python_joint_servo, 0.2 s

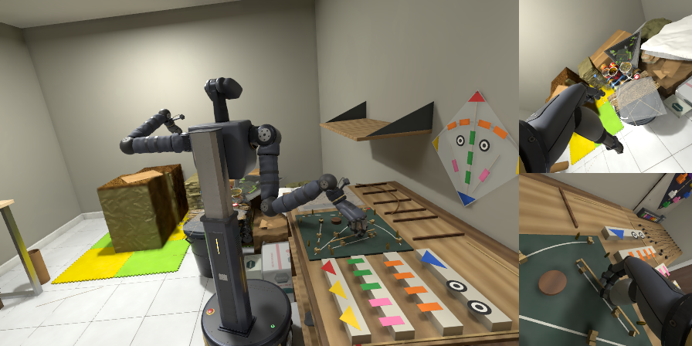R joints -20 0 111 114 13 -83 16, -142 -622 894, 3 -3 -100, -47 -88 2, 2, tips 15 40 124, 24 61 125, 6 53 125, -10 42 59, -22 40 53. L joints 88 116 -57 124 94 -82 25, 319 500 1210, 0 -1 -100, -97 -26 0, 96, tips 15 12 123, 21 -106 124, 4 -106 125, -13 -107 122, -28 -104 102. Torso joints 752. Base. Camera -1091 -650 1427, 89 38 -27, 36 -93 -11
right.servo_j([-0.356, 0.008, 1.939, 1.995, 0.228, -1.456, 0.282])
right.gripper.move(0.002)
right.move_thumb(0.015, 0.040, 0.124)
right.move_index(0.024, 0.061, 0.125)
right.move_middle(0.006, 0.053, 0.125)
right.move_ring(-0.010, 0.042, 0.059)
right.move_little(-0.022, 0.040, 0.053)
left.servo_j([1.541, 2.032, -0.996, 2.164, 1.633, -1.423, 0.434])
left.gripper.move(0.096)
left.move_thumb(0.015, 0.012, 0.123)
left.move_index(0.021, -0.106, 0.124)
left.move_middle(0.004, -0.106, 0.125)
left.move_ring(-0.013, -0.107, 0.122)
left.move_little(-0.028, -0.104, 0.102)
torso.move(0.752)
base.move(0.000, 0.000, 0.000)

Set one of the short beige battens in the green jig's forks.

right.servo_j([-0.349, -0.004, 1.938, 1.974, 0.236, -1.422, 0.273])
right.gripper.move(0.000)
right.move_thumb(0.015, 0.046, 0.122)
right.move_index(0.023, 0.060, 0.124)
right.move_middle(0.006, 0.047, 0.123)
